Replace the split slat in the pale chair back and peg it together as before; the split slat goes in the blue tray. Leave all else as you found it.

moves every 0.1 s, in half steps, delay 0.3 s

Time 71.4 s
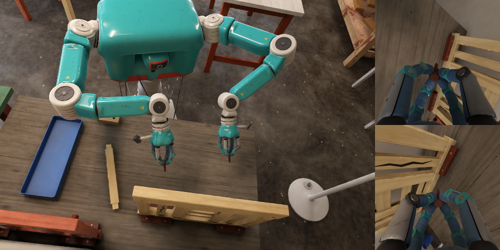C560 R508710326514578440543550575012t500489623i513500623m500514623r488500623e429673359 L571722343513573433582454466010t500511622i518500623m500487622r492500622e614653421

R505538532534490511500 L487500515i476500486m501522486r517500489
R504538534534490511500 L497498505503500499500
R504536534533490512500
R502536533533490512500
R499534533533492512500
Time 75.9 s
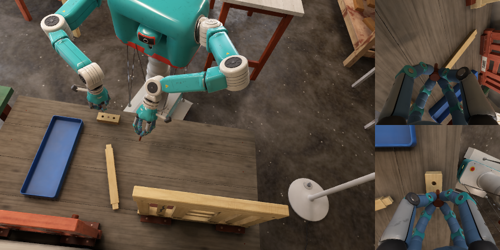C560 R437732393500600500578500562012t500489623i513500623m500514623r488500623e394683451 L483725361475582449537460416010t500511622i518500623m500488622r492500622e563650385

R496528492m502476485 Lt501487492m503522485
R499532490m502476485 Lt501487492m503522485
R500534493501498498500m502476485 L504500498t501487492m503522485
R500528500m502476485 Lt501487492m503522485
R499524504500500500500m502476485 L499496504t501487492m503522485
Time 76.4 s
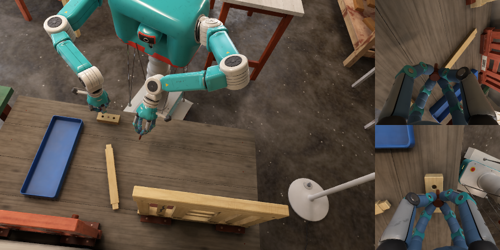C560 R436738392501600501578499562012t500489623i513500623m500514623r488500623e396686451 L483725361475583450537460416010t500511622i518500623m500488622r492500622e563650386

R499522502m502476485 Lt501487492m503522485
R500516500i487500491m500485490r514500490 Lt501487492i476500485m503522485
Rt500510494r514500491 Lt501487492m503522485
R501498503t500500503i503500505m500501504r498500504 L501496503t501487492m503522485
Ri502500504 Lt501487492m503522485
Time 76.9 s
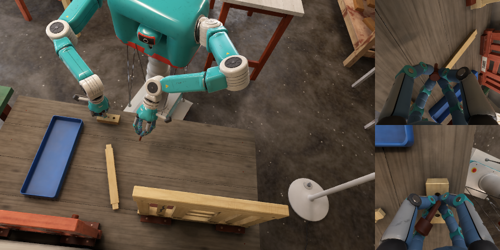C560 R436745391501600502578498562000t500494621i506500619m500506620r495500619e397690451 L483725361475583449537460416010t500511622i518500623m500488622r492500622e563651385

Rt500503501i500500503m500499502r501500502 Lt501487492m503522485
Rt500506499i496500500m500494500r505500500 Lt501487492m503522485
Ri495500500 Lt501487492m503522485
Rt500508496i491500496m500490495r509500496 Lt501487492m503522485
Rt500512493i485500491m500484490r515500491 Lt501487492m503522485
